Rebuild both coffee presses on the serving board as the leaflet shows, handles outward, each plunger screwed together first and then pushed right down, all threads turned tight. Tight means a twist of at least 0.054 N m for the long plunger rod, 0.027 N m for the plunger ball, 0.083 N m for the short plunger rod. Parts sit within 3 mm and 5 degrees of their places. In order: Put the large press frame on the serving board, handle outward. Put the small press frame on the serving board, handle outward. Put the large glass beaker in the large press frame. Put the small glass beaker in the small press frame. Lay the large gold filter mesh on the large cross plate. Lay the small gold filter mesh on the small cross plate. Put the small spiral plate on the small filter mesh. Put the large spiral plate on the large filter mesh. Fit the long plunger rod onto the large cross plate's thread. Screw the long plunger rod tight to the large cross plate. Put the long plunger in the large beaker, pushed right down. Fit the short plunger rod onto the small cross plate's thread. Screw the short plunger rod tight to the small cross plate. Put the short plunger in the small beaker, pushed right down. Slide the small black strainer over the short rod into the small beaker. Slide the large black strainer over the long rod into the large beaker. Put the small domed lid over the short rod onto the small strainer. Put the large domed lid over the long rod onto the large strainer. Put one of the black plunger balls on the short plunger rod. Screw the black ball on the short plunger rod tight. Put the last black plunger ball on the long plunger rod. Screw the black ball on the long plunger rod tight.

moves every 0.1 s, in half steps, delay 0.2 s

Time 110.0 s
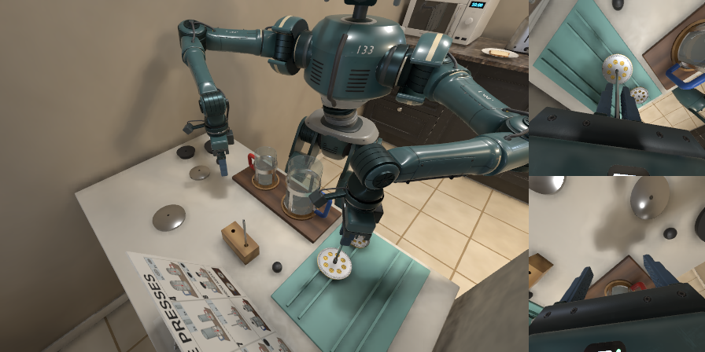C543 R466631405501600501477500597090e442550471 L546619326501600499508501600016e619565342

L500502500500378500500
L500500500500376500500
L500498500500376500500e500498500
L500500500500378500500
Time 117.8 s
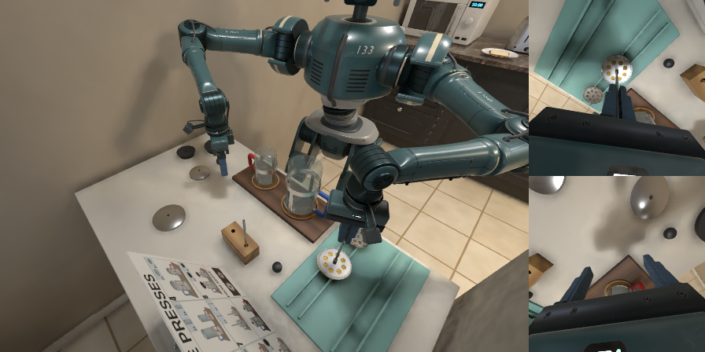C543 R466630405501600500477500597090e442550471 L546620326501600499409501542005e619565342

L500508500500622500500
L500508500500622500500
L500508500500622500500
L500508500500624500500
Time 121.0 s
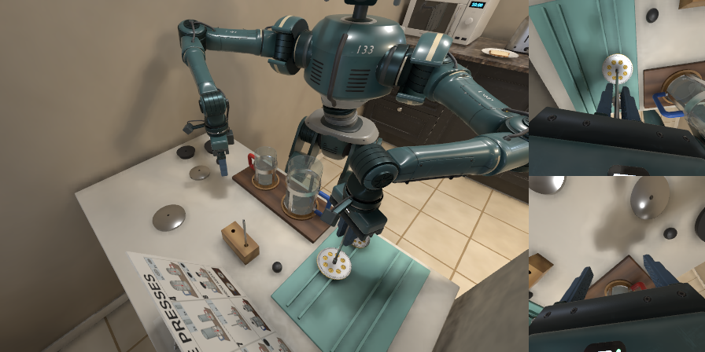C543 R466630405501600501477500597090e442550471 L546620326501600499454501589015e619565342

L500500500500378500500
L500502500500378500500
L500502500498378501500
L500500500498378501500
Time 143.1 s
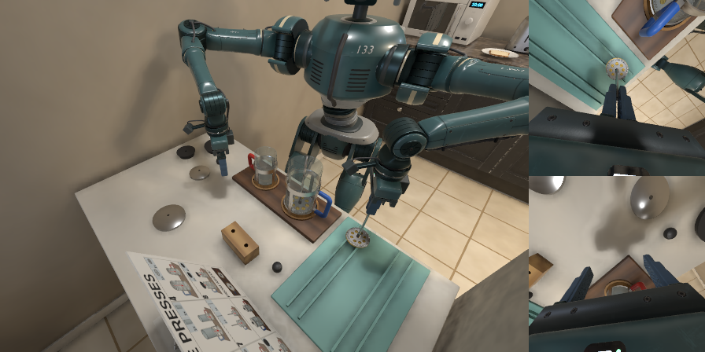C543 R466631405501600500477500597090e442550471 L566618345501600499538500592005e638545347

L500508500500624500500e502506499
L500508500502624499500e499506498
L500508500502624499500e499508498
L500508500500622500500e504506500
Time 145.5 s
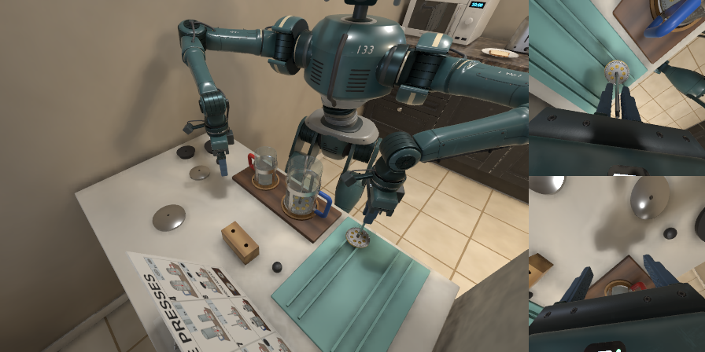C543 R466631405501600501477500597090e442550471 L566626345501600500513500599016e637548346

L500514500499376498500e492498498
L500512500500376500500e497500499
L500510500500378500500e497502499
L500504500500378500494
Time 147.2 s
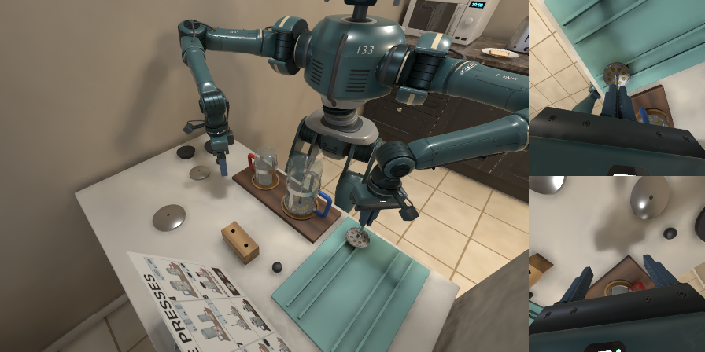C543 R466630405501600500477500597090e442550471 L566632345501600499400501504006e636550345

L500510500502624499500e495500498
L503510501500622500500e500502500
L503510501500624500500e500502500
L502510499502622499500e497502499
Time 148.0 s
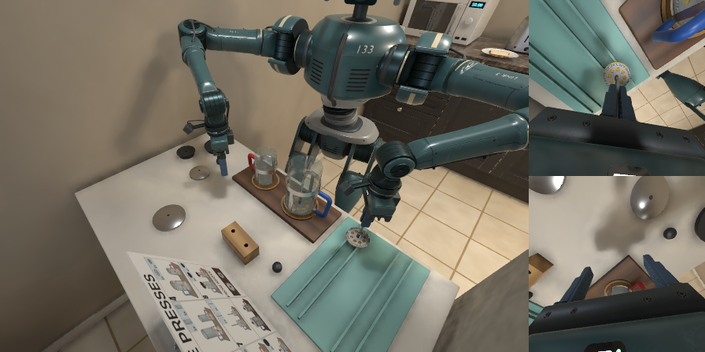C543 R466630405501600500477500597090e442550471 L566632345501600499526500597005e636549345

L502510499500622500500
L502510499500622500500
L502510499500622500500
L502510499500624500500e497500499
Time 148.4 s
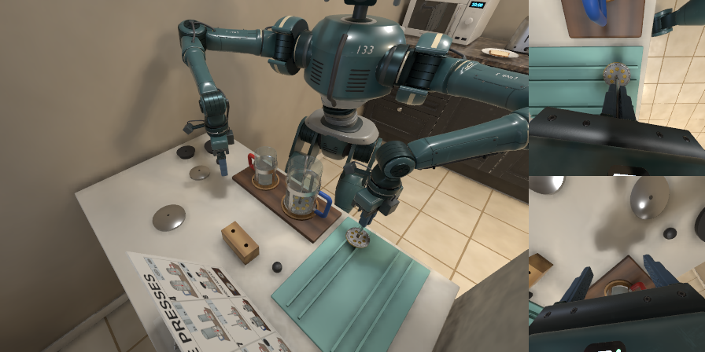C543 R466631405501600500477500597090e442550471 L566632345501600499592500540005e636549345

L500510500500624500500
L500510500500622500500
L500510500500622500500
L500510500500622500500e497500499
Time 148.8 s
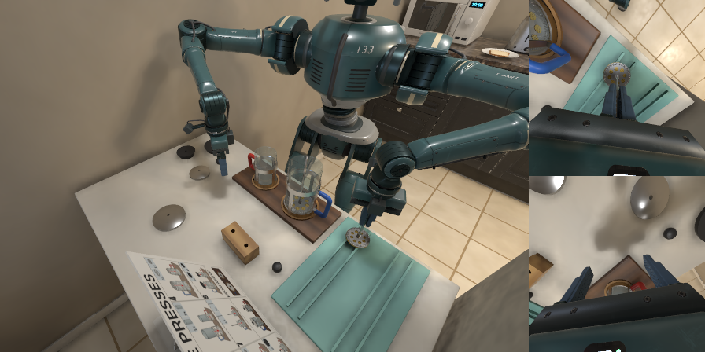C543 R466630405501600500477500597090e442550471 L566632345501600499588499453005e636549345

L500508500500606500510e497498499
L500504500500524500500e500500500
L502500499500434500500
L502498499500386500500
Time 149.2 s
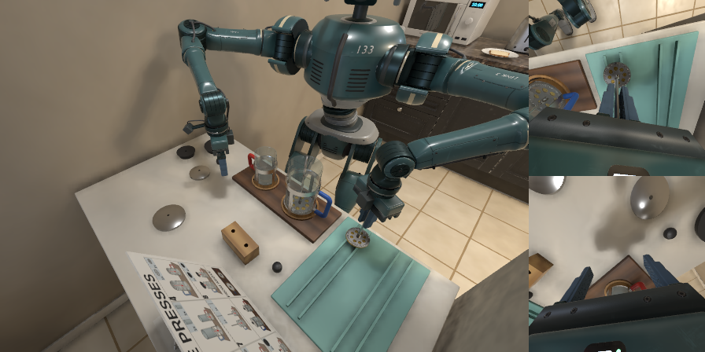C543 R466630405501600500477500597090e442550471 L566632345501600499531499405015e636549345

L500496500500376500500e496494500
L500496500500378500500
L500498500500378500500
L500500500500376500500
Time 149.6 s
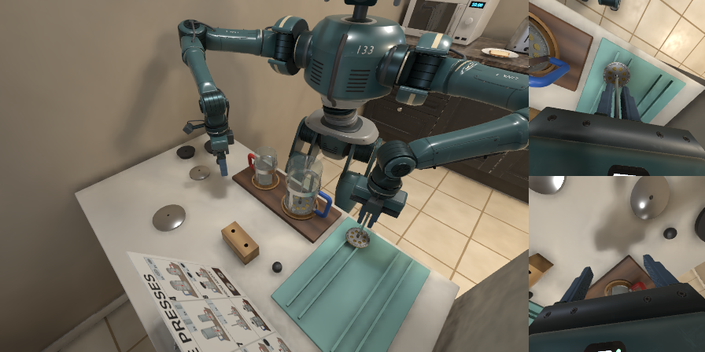C543 R466630405501600501477500597090e442550471 L566631345501600499589499455015e636549346

L500500500500376500500e500498500
L500500500500376500500
L500500500500378500500
L500500500500378500500e500498500
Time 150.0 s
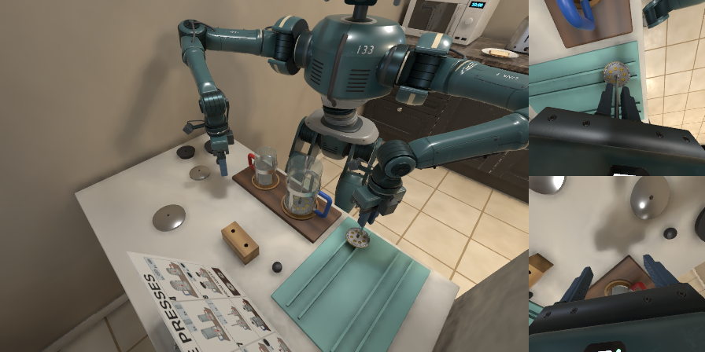C543 R466630405501600501477500597090e442550471 L567631345501600499591500542015e636549346

L500500500500378500500
L500500500500378500500
L500500500500376500500e496498500
L500500500500376500500
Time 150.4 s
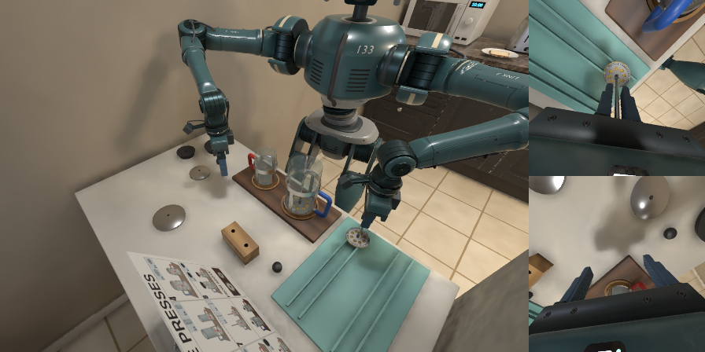C543 R466630405501600501477500597090e442550471 L567631345501600500524500597015e636549346

L500500500500378500500
L500502500499378498500e497496499
L500500500499378498500
L500500500500378500500
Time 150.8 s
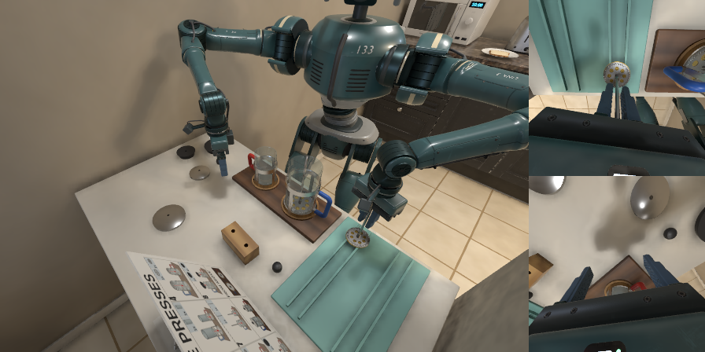C543 R466631405501600501477500597090e442550471 L567631345501600500439501579015e636549346

L500500500500378500500
L500500500500378500500e500496500
L500500500500378500500
L500500500500378500500
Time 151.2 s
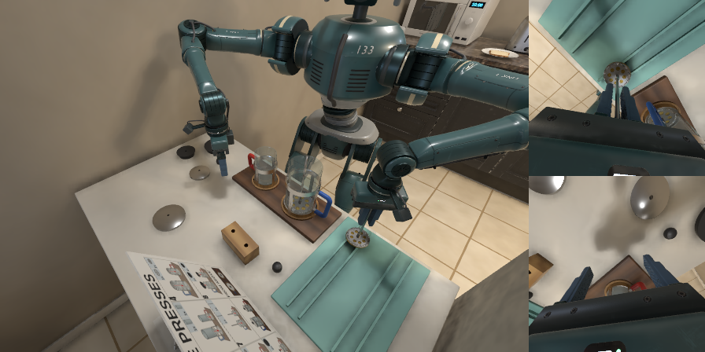C543 R466630405501600501477500597090e442550471 L567631344501600500400501502015e636549346

L500502500499376498494e497500499
L500502500499376498500
L500504500500386500500
L500504500500428500500e497498499
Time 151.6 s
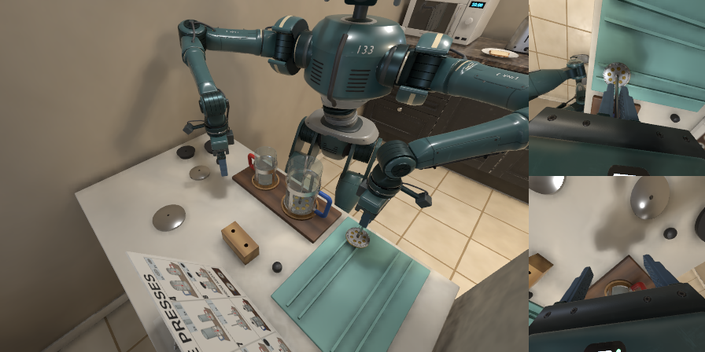C543 R466631405501600501477500597090e442550471 L567631344501600499437500423008e636549346

L500502500500472500500
hold
hold
L500504500500552500492
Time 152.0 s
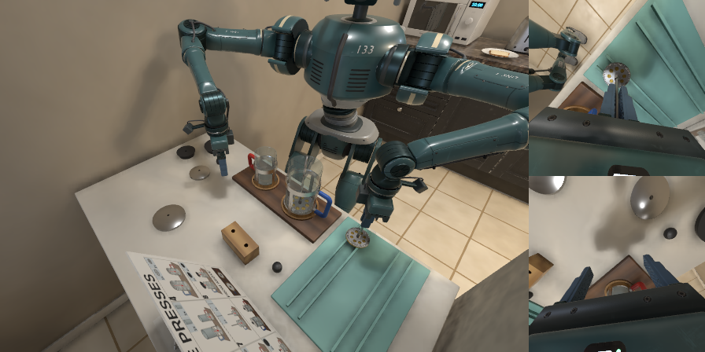C543 R466630405501600501477500597090e442550471 L566632345501600499476500403008e635549345

L500506500500600500500
L500508500500620500500e497500499
L502508499500624500500e500500500
L502510499500626500500e497502499
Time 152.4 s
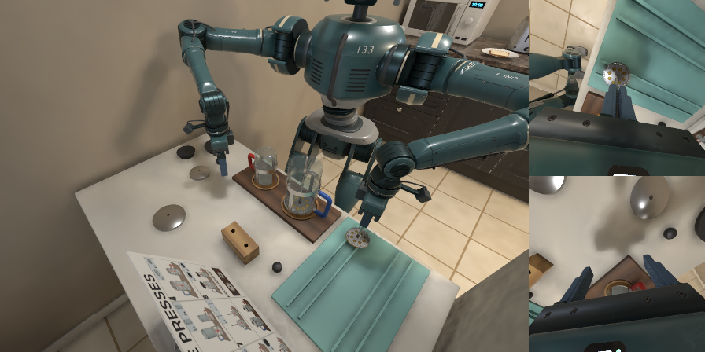C543 R466630405501600500477500597090e442550471 L566632345501600499435500424006e636549345

L502510499500624500500e497502499
L500510500500624500500
L500510500500624500500
L502510499500624500500
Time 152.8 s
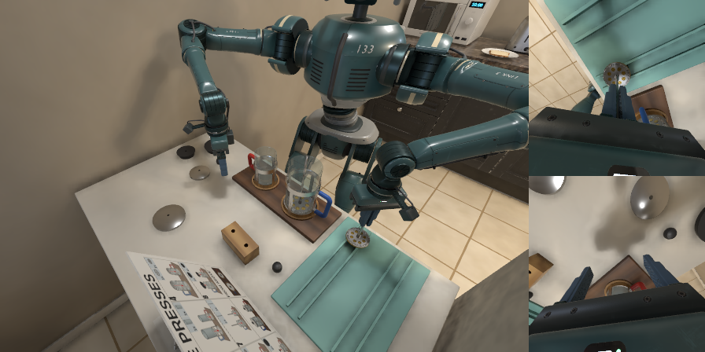C543 R466630405501600500477500597090e442550471 L566632345501600499400501503005e635549345

L502510499500624500500e497502499
L502510499500624500500e493498499
L500510500500624500500e497500499
L500510500500624500500e497504499
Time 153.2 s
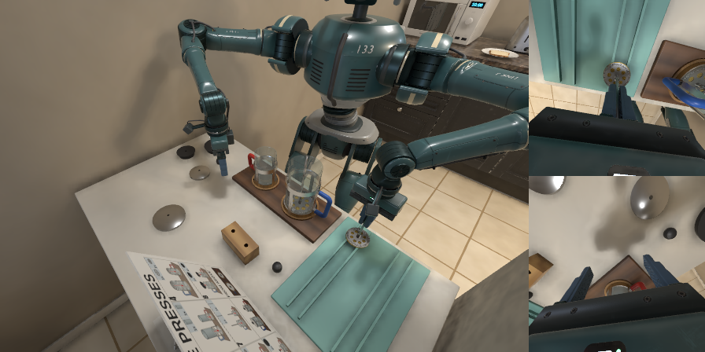C543 R466630405501600500477500597090e442550471 L566632345501600499440501580005e636549345

L500510500500624500500e502502499
L502510499500624500500e497504499
L502510499500622500500e497504499
L502510499500622500500e497502499
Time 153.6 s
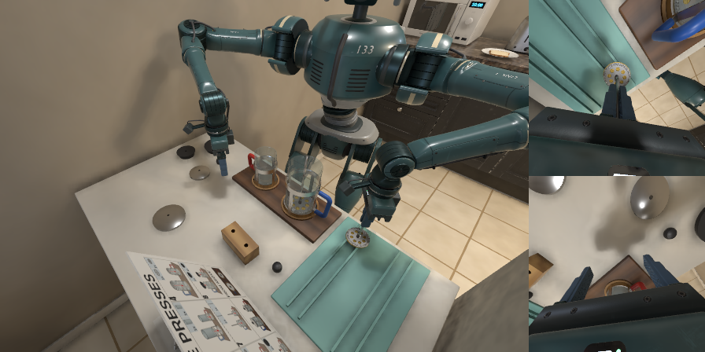C543 R466630405501600500477500597090e442550471 L566632345501600499526501597005e635549345

L500510500500624500500
L500510500500626500500
L500510500502624499500
L502510499502624499500e497500499
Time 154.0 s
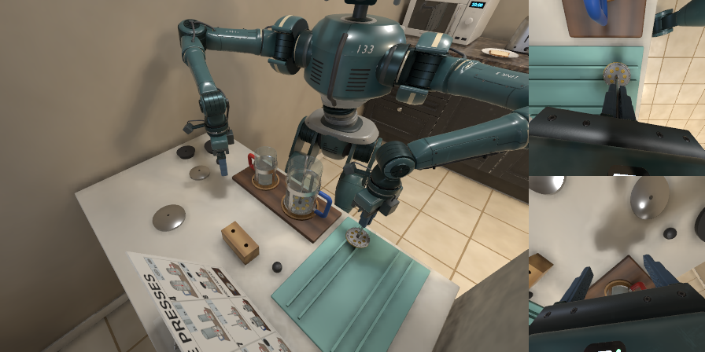C543 R466630405501600500477500597090e442550471 L566632345501600499591500540005e635549345

L502510499500624500500e500498500
L502510499500624500500e497500499
L500510500500624500500e495502498
L500510500500624500500e497500499
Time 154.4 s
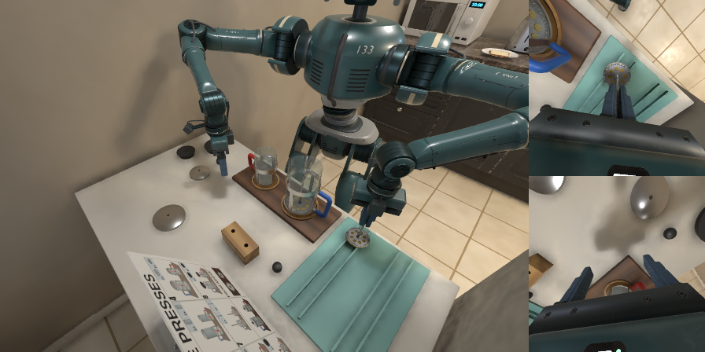C543 R466631405501600500477500597090e442550471 L566632345501600499589499454005e635549345

L500508500500608500510
L502504499500524500500
L502500499500434500500
L500498500500388500500
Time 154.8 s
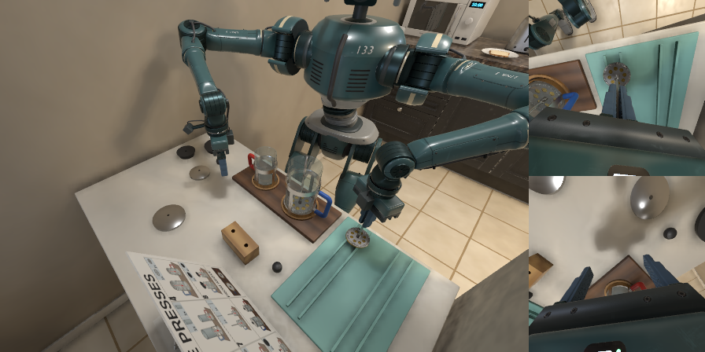C543 R466631405501600501477500597090e442551471 L566632345501600499531499405005e635548345

L500496500500378500500e496494500
L500496500500378500500
L500496500500378500500
L500500500500378500500
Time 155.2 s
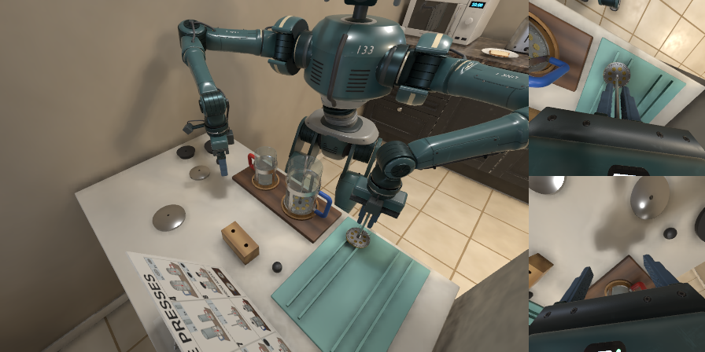C543 R466630405501600500477500597090e442550471 L567631344501600499589499455015e636549346

L500500500500378500500e500498500
L500500500500376500500
L500500500500376500500
L500502500500378500500e500498500
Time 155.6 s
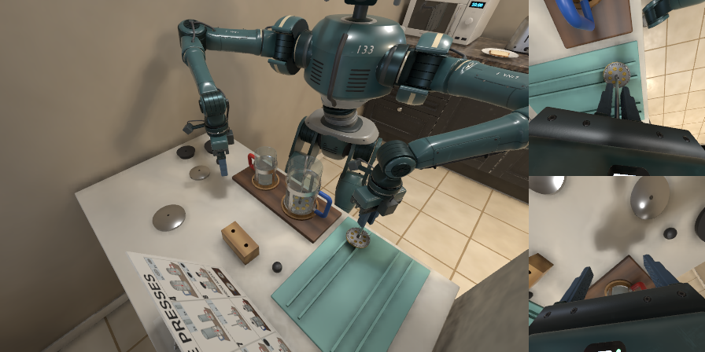C543 R466630405501600501477500597090e442550471 L567631344501600499591500542015e636549346

L500500500500378500500
L500500500500376500500
L500500500500376500500e496496500
L500500500499378498500
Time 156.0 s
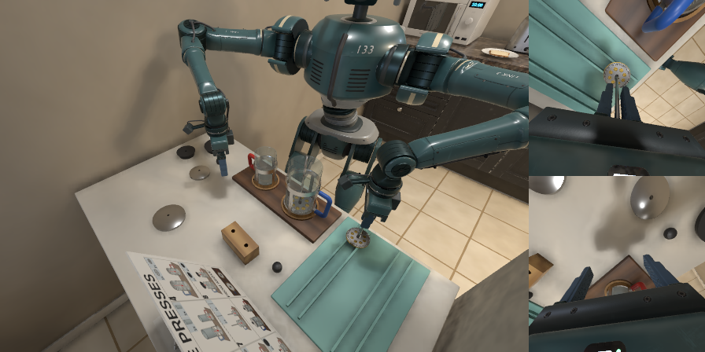C543 R466631405501600501477500597090e442550471 L566631344501600500524500597015e636548346

L500500500500378500500
L500500500500378500500
L500500500500378500500e500500500
L500500500500378500500
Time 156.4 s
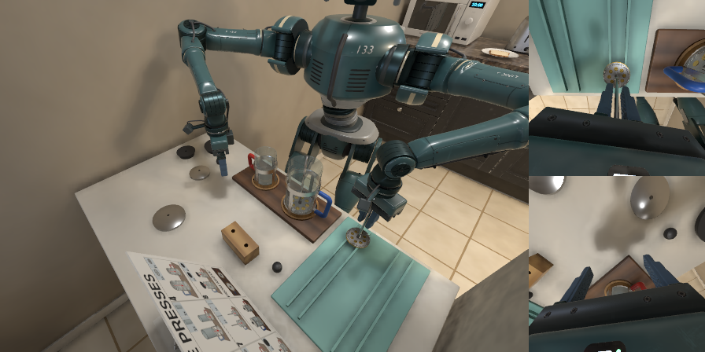C543 R466631405501600501477500597090e442550471 L567631344501600500439501579015e636548346

L500502500500378500494e496496500
L500504500499378498500
L500504500499386498500
L500504500500426500500
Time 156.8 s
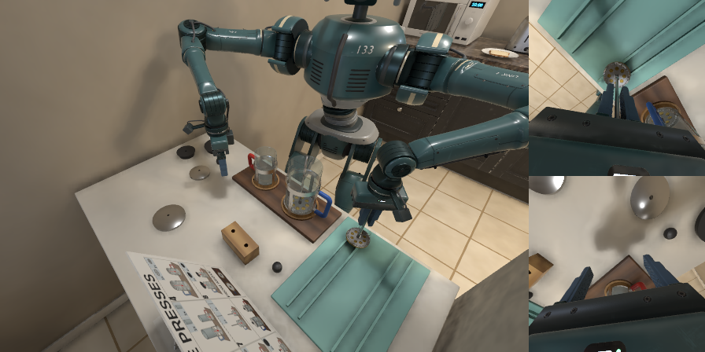C543 R466631405501600501477500597090e442550471 L567631344501600500400501502009e636548346

hold
L500500500500496500500
L500500500500500500500
hold
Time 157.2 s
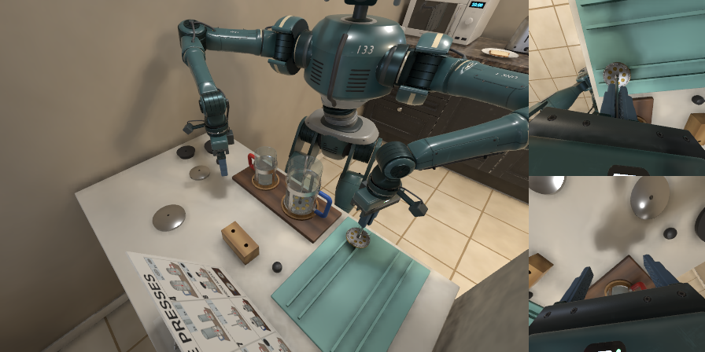C543 R466630405501600501477500597090e442550471 L567632344501600500409501459008e635549345

hold
L500504500500550500492e497496499
L500506500500600500500
L500508500500620500500
L500510500500622500500e497504499
L500510500500624500500e497500499
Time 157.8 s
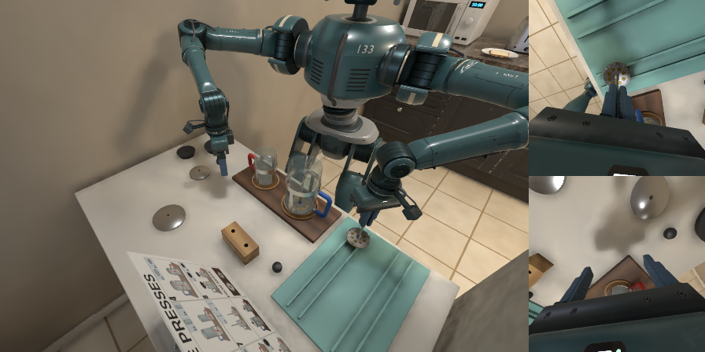C543 R466630405501600500477500597090e442550471 L567632344501600499400501493006e635548345

L500510500500624500500e497500499
L500510500500624500500e497502499
L500510500500624500500e497504499
L500510500500626500500e502504499
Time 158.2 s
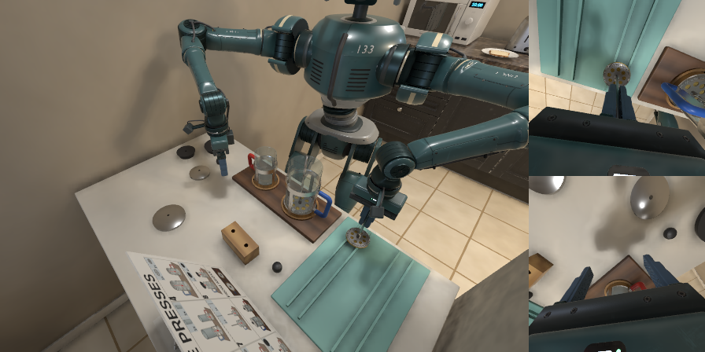C543 R466630405501600500477500597090e442550471 L567632344501600499432501573005e635548345

L500510500500624500500e502504499
L500510500500624500500e497502499
L500510500502624499500e495502498
L500510500502624499500e499504498
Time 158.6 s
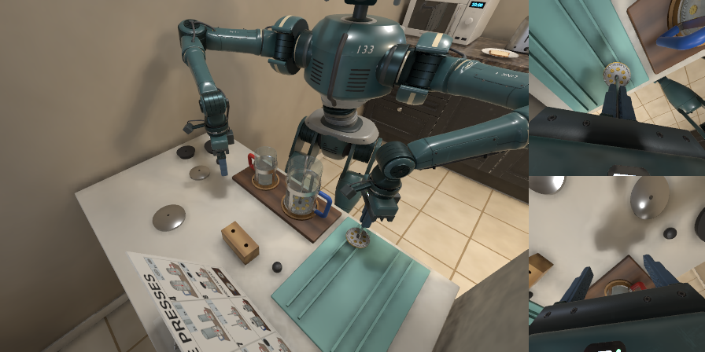C543 R466630405501600500477500597090e442550471 L567632344501600499514501599005e635548345

L501510502500624500500e502504499
L501510502500624500500e497502499
L500510500502624499500e495502498
L500510500502624499500e499506498
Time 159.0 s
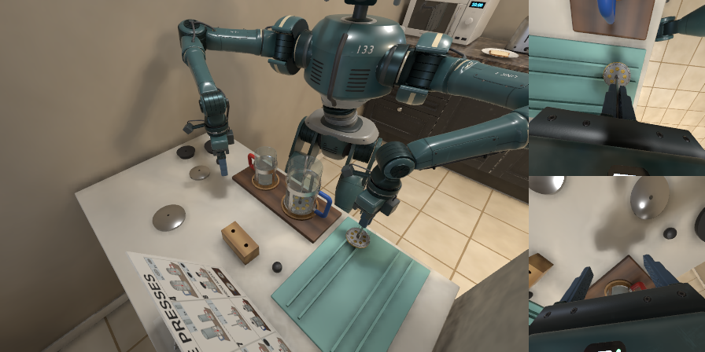C543 R466630405501600500477500597090e442550471 L566632344501600499586500550005e635548345

L501510502500624500500e497502499
L501510502500624500500
L500510500502624499500
L500510500502622499500
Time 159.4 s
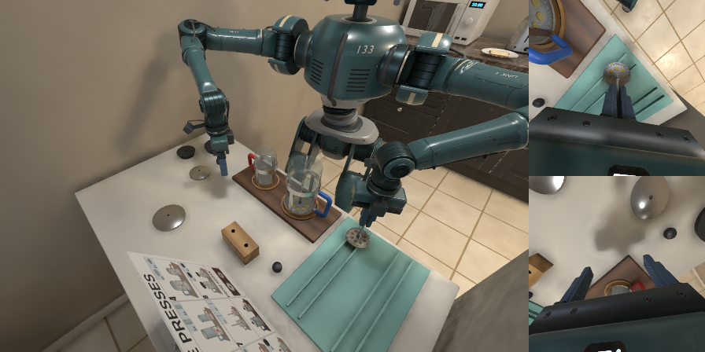C543 R466630405501600500477500597090e442550471 L566632344501600499593499464005e635548345

L501508502500606500510e497500499
L501506502500524500500e500494500
L500500500502434499500
L503498501502388499500
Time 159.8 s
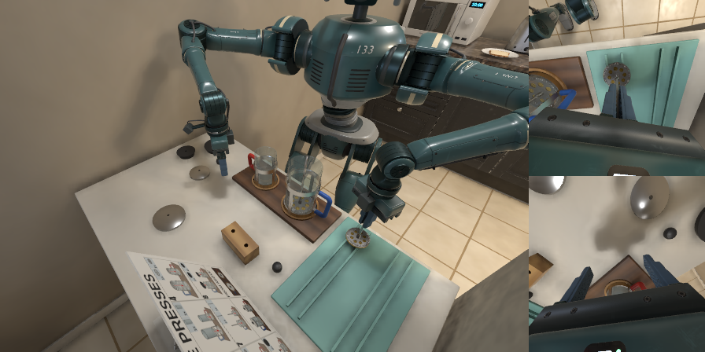C543 R466630405501600500477500597090e442550471 L566632344501600499534499406009e635548345

L502496499500378500500
L500496500499378498500e500494500
L498498501499378498500
L498500501500376500500
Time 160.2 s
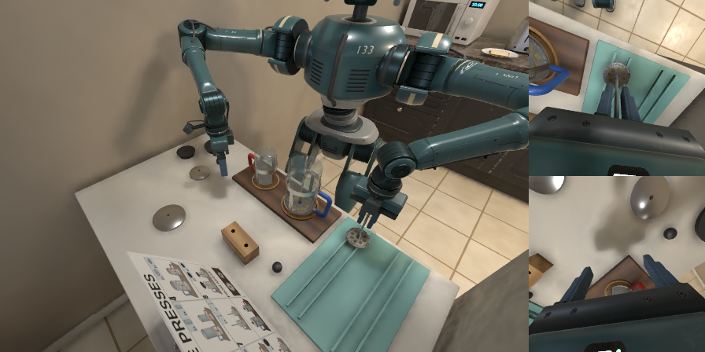C543 R466631405501600501477500597090e442550471 L567632344501600500584499445015e636549346

L500500500500376500500e503496501
L502500499500378500500
L500500500500378500500
L500500500500378500500e500500500
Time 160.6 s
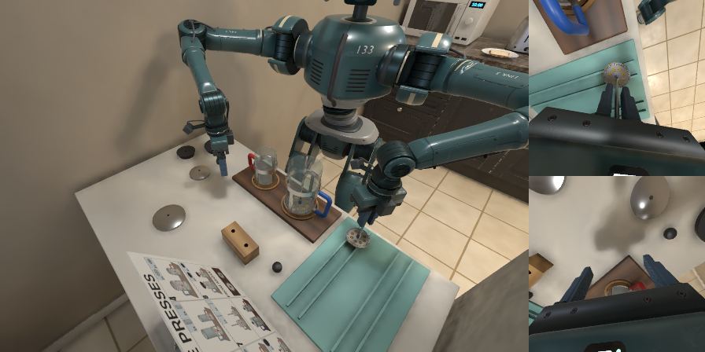C543 R466631405501600501477500597090e442550471 L567631345501600500595499532015e635548346

L500500500499376498500
L500500500499376498500
L500502500500378500500e498496501
L500500500498378501500
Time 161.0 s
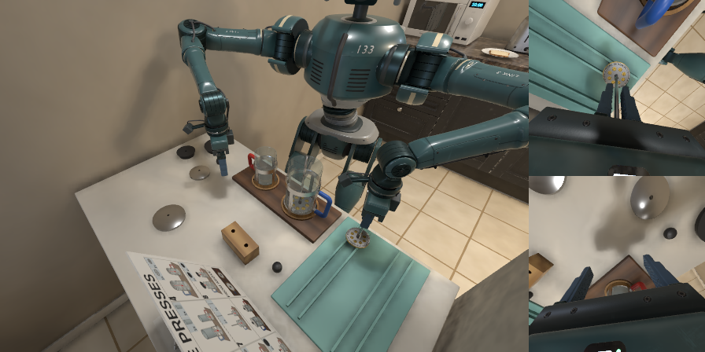C543 R466630405501600500477500597090e442550471 L567631345501600500534500594015e635548346

L500498500499378498500
L500500500500378500500
L500502500500376500500e500496500
L500500500500376500500
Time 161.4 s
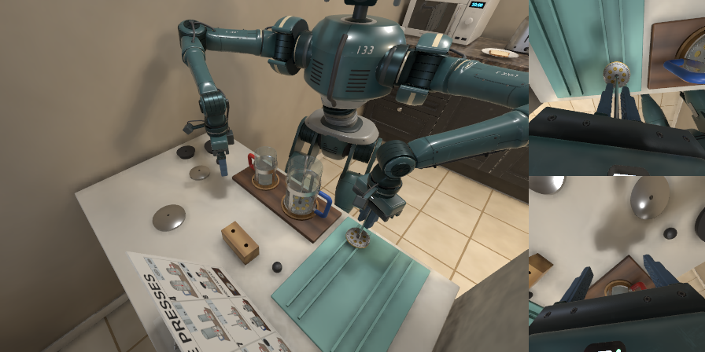C543 R466631405501600501477500597090e442550471 L567631345501600500449501586015e635547346

L499498498499376498500
L500500500499378498500e497498499
L500502500500378500500
L500500500500378500500
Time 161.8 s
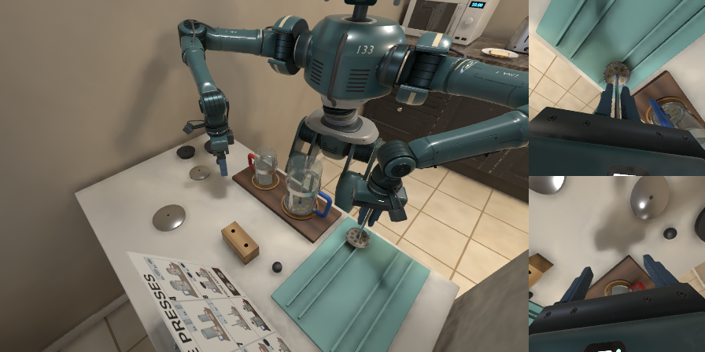C543 R466630405501600500477500597090e442550471 L567631345501600500401501513015e635547346

L500500500500376500494e496498500
L500502500500378500500
L500506500500386500500
L500506500499426498500
